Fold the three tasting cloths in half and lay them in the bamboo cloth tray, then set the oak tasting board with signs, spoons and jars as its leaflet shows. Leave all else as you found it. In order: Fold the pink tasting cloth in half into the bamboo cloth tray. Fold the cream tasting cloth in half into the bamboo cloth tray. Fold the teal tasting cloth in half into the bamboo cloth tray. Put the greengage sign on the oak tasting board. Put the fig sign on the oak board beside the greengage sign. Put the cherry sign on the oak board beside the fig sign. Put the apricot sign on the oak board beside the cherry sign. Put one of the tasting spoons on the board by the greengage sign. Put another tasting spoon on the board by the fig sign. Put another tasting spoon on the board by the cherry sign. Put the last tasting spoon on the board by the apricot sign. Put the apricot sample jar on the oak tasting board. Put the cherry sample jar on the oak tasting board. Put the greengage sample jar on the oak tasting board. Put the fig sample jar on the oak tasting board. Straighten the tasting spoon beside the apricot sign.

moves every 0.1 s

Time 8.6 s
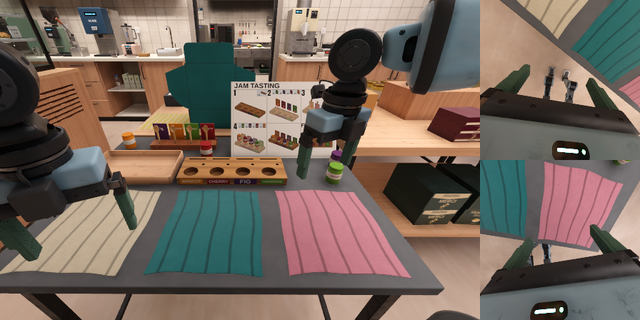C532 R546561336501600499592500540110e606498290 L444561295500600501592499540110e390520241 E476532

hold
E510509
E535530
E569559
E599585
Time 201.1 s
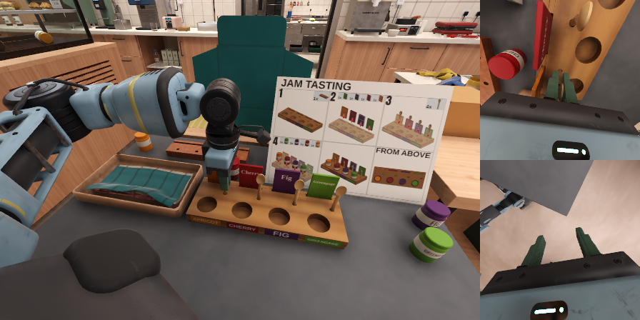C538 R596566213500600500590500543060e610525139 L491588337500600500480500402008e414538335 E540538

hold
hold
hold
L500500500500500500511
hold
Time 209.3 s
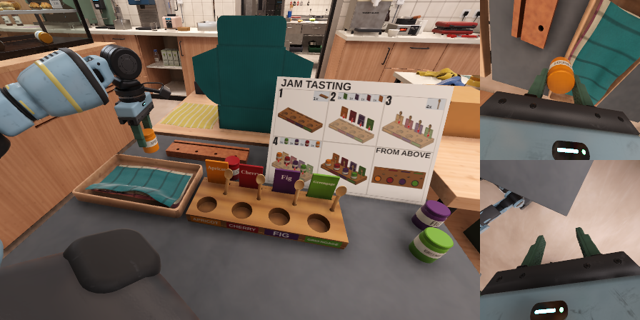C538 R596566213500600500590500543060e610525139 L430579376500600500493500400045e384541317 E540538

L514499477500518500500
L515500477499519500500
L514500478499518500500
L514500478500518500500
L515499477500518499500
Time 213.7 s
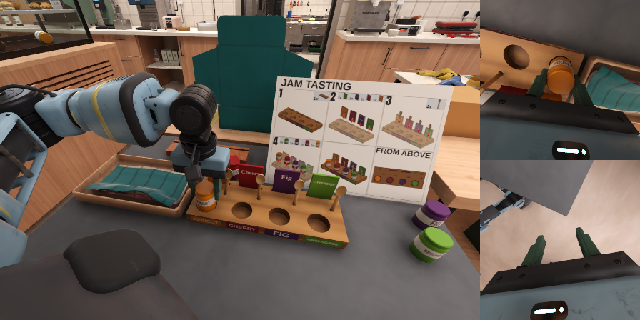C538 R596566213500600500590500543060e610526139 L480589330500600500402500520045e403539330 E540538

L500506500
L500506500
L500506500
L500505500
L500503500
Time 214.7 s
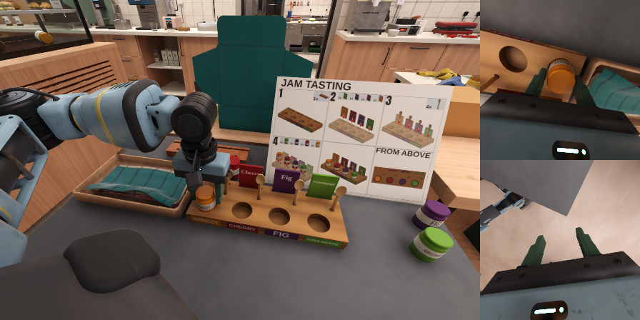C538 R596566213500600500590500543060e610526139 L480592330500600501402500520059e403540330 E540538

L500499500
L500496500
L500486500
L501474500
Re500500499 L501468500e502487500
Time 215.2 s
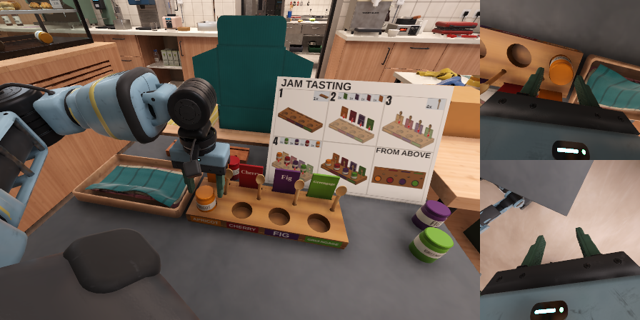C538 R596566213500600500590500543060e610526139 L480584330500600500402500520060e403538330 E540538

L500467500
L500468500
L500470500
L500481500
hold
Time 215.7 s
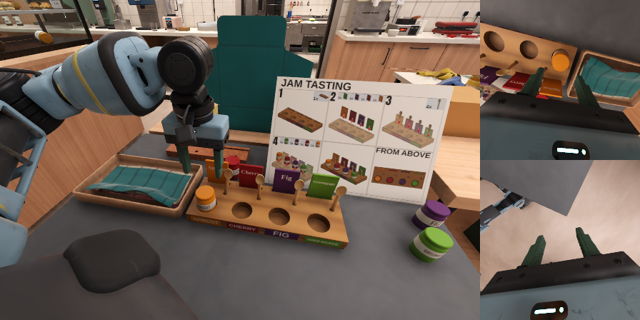C538 R596566213500600500590500543060e610526139 L480570330500600501402500520060e405533330 E540538

hold
hold
hold
hold
L503500505500492500500
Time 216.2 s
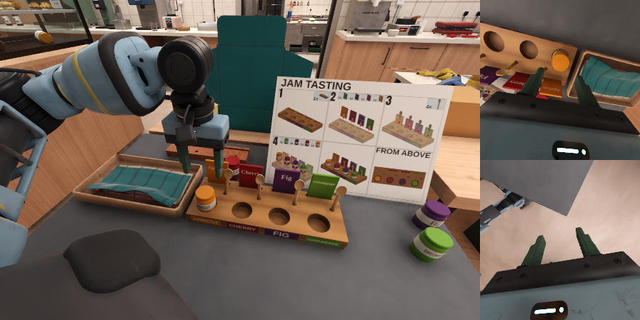C538 R596566213500600500590500543060e610526139 L480570330500600500402500519060e405533330 E540538

L505499511500484500500
L506498513500481500500
L506498513500480500500
L506498512500481500500
L506498512500481500500e506496502
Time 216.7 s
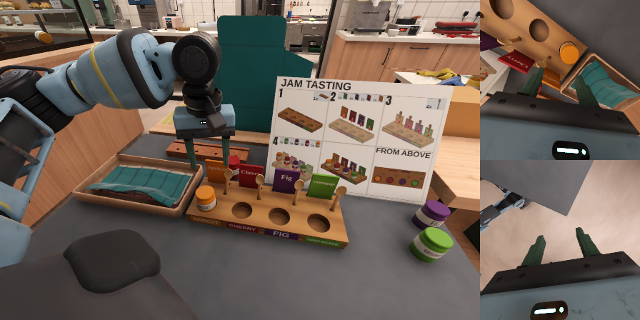C538 R596566213500600500590500543060e610526139 L483570337500600500401500483060e408533332 E540538

L506498513501481500500e504494501
L506499513501481500500
L505499512500481500500
L505498512500481500500
L506499513500481500500
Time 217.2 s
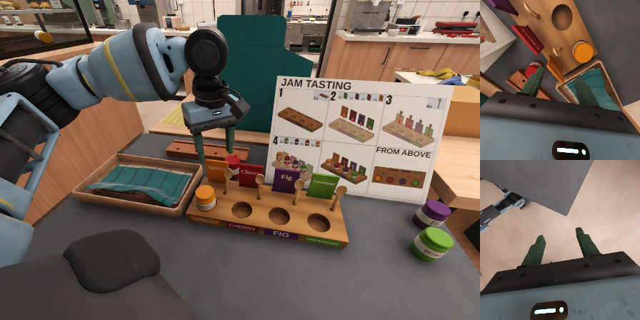C538 R596565213500600500590500543060e610525139 L486568344500600500414500449060e411531333 E540538

L506500513500481500500
L506502514501481500500
L506504514501481500500
L506505515500481500500
L506505515500480500500
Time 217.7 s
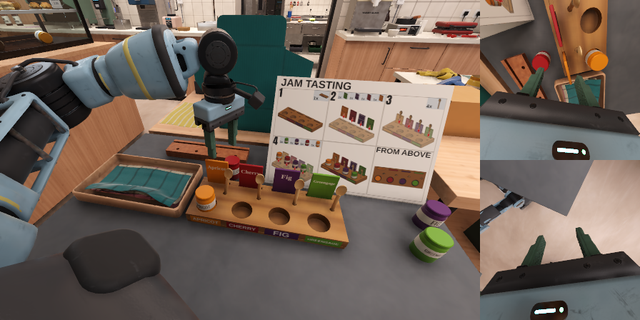C538 R596565213500600500590500543060e610525139 L489570352500600500438500422060e416531334 E540538

L506506515500480500500e508497502
L507506515501481500500
L506505515501481500500
L506506515500481500500
L506506515500481500500
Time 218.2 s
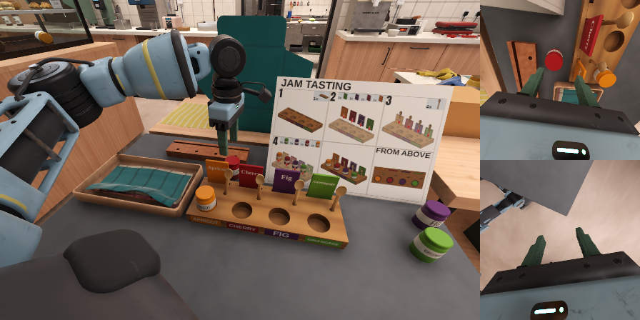C538 R596566213500600500590500543060e610526139 L493573360500600500470500405060e420531336 E540538

L506506514500482500500
L504504509500489500500
hold
hold
hold
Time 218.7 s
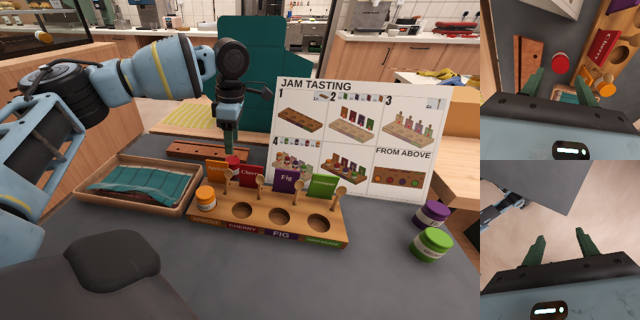C538 R596566213500600500590500543060e610526139 L494575363500600500483500401060e423531336 E540538

hold
L500511499
L501523498
L501526499
L500522499e498504501
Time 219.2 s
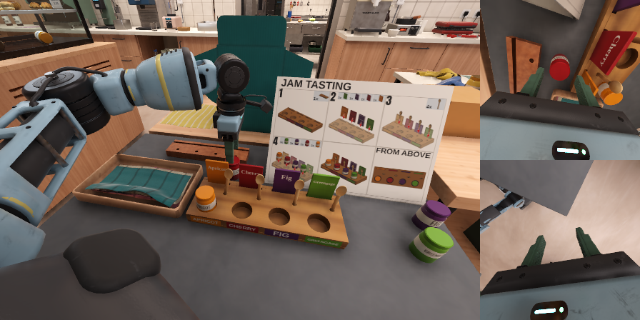C538 R596566213500600500590500543060e610526139 L495583362500600500483500401060e423534336 E540538

L500520499
L500519500
L500520500
L500518500
L500511500
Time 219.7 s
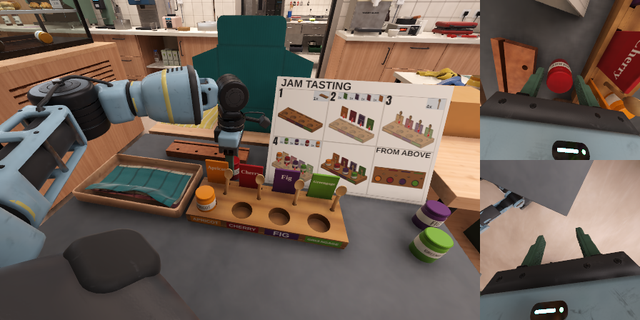C538 R596565213500600500590500543060e610525139 L495593362500600500483500401060e422537337 E540538

L500504500
hold
L500500500500500500490
hold
hold
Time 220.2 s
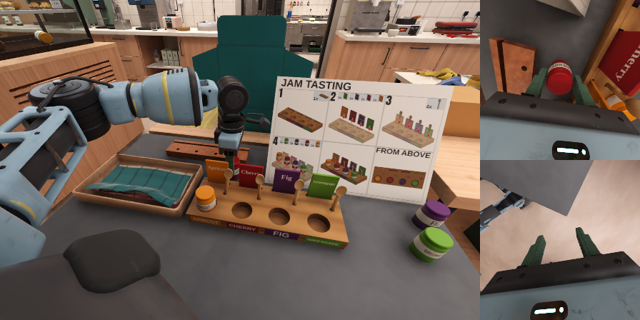C538 R596566213500600500590500543060e610526139 L495593362500600500483500401050e422538337 E540538

hold
L500500500500500500493
hold
L500500500500500501490
L500500500500500501490
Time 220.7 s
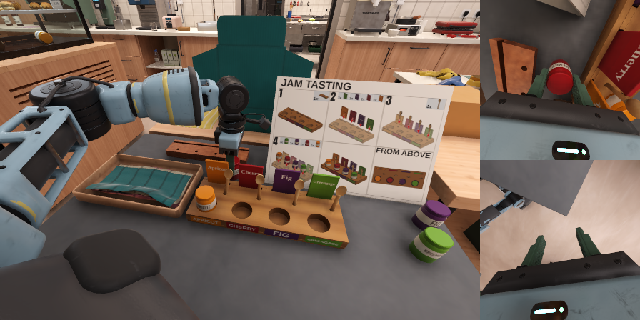C538 R596566213500600500590500543060e610526139 L495593362500600500483500401046e422538337 E540538

L500500500500500500490
hold
hold
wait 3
L500491500
L500480500
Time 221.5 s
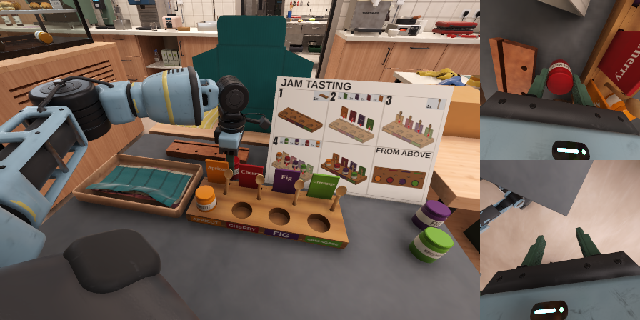C538 R596566213500600500590500543060e610526139 L495592362500600500483500401046e422537337 E540538

L500469500
L500463500
L501460499e503482498
L501460499
L501462497500505500500
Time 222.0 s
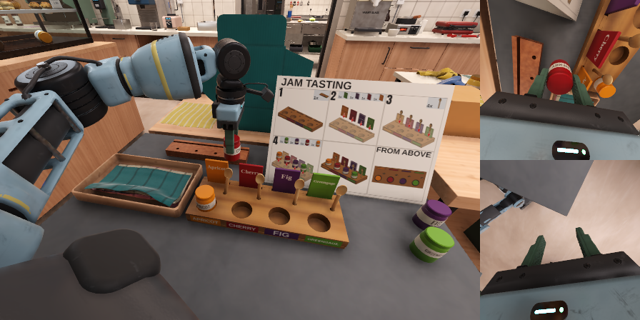C538 R596565213500600500590500543060e610525139 L495573362500600500483500401046e423529336 E540538

L501467494500512500500
L502476490500516500500
L503485486500518500500
L503493484500518500500
L503498483500518500500
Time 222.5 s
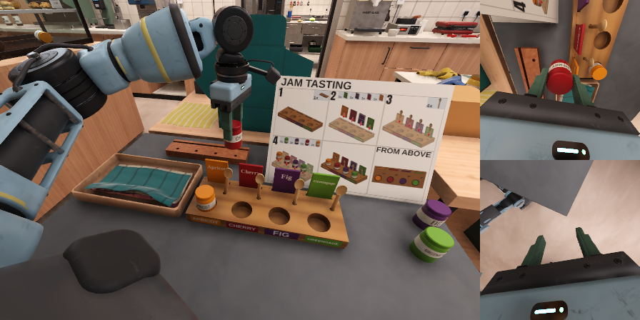C538 R596565213500600500590500543060e610525139 L496561356500600500456500410046e424526335 E540538

L503500483500518500500
L503500483499518500500e498497499
L503500482499519500500
L503499482500519500500
L503500482500518500500
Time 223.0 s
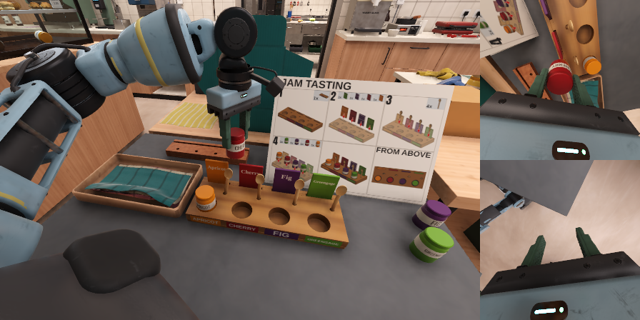C538 R596565213500600500590500543060e610525139 L497562347500600500428500431046e424526335 E540538

L504500482500518500500
L504500483499518500500
L503499483499518500500
L503499482500518500500
L503500482500519500500
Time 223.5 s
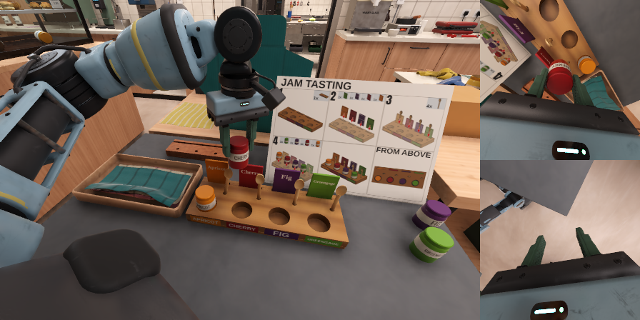C538 R596565213500600500590500543060e610525139 L499562337500600500409500459046e425526336 E540538

L503500482499519500500e502497500
L503500483499518500500
L503502483500518499500
L503506483500518499500
L503513486500518500500
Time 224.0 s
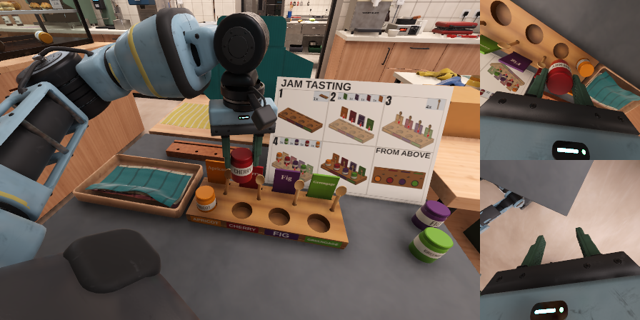C538 R596566213500600500590500543060e610526139 L501564328500600500400500493046e426527336 E540538

L502521489499518500500
L501527493499517500500
L500529496500514500500e497509501
L500527498500508500500e499509501
L500523499e498509501
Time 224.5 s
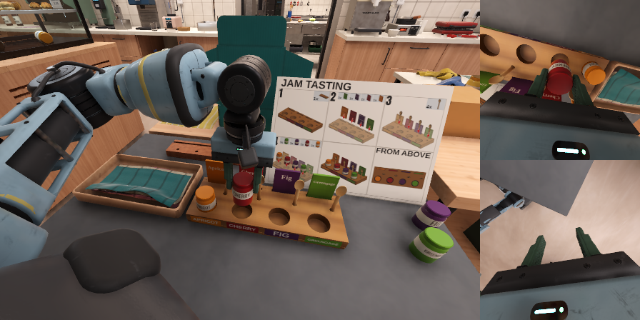C538 R596566213500600500590500543060e610526139 L501577324500600500402500520046e426532337 E540538

L500520500
L500516500
L500509500
L500503500
hold
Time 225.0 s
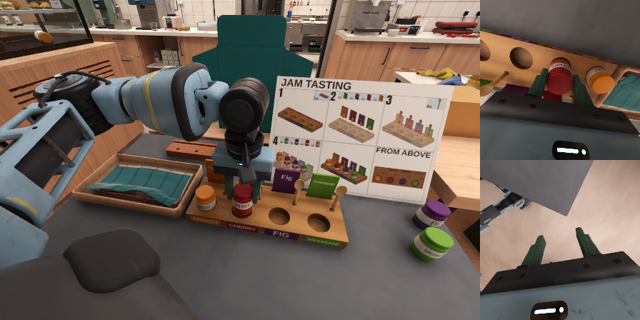C538 R596565213500600500590500543060e610525139 L501584324500600500402500520046e426535337 E540538

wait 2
L499501500
L498502500
L499503500
L500503500
L500504500
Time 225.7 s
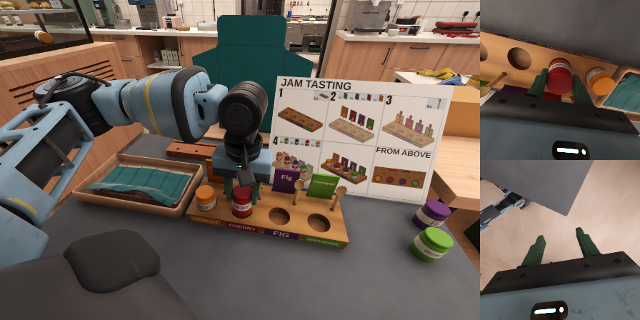C538 R596565213500600500590500543060e610525139 L501586324500600500402500520046e425536337 E540538

L500504500
hold
hold
L500500500
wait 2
L500502500
L500505500
